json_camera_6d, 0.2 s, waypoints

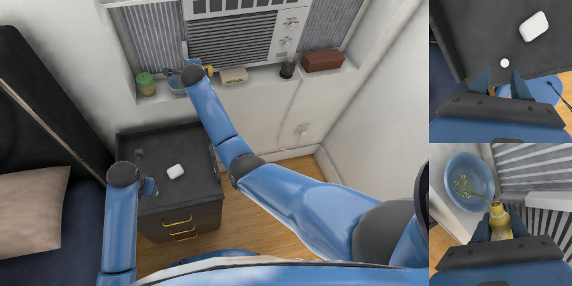R -70 -271 874, -4 -36 93, -8 -93 -36, 40. L -232 161 789, -1 35 94, 98 20 -6, 46. Camera 1403, 0 -54 -84
{"right": {"position": [-0.070, -0.271, 0.874], "rotation": [-0.996, 0.085, -0.010, -0.075, -0.928, -0.365], "gripper": 0.040}, "left": {"position": [-0.232, 0.161, 0.789], "rotation": [0.211, -0.914, 0.347, 0.977, 0.201, -0.065], "gripper": 0.046}}

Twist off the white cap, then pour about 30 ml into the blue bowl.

{"right": {"position": [-0.071, -0.271, 0.875], "rotation": [-0.996, 0.089, -0.003, -0.082, -0.928, -0.364], "gripper": 0.031}, "left": {"position": [-0.240, 0.159, 0.767], "rotation": [0.187, -0.958, 0.219, 0.982, 0.186, -0.024], "gripper": 0.046}}
